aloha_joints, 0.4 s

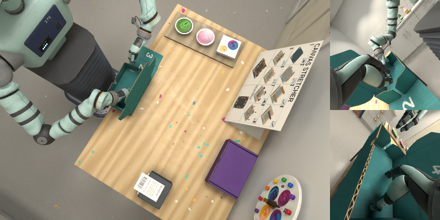R joints 42 34 -44 113 69 -82 17, 437 -34 863, 14 -4 -99, 37 93 1, 81, tips 13 -8 103, 18 89 104, 3 90 105. L joints 38 67 -37 118 128 -57 -36, 391 131 955, 2 -37 -93, -5 93 -37, 11, tips 13 -28 104, 18 -52 106, 3 -52 106. Torso joints 252. Base. Camera 726 -166 1902, -9 17 -98, 86 50 1
[0.663, 1.162, -0.644, 2.060, 2.241, -0.991, -0.630, 0.14, 0.013, -0.028, 0.104, 0.018, -0.052, 0.106, 0.003, -0.052, 0.106, 0.725, 0.586, -0.762, 1.967, 1.210, -1.431, 0.302, 1.00, 0.013, -0.008, 0.103, 0.018, 0.089, 0.104, 0.003, 0.090, 0.105, 0.252, 0.000, 0.000, 0.000]

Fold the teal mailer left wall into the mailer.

[0.594, 1.183, -0.595, 2.063, 2.284, -0.979, -0.691, 0.16, 0.013, -0.026, 0.104, 0.018, -0.053, 0.105, 0.003, -0.053, 0.105, 0.728, 0.582, -0.772, 1.949, 1.212, -1.438, 0.299, 0.86, 0.012, -0.005, 0.104, 0.018, 0.089, 0.104, 0.004, 0.085, 0.107, 0.252, 0.000, 0.000, 0.000]
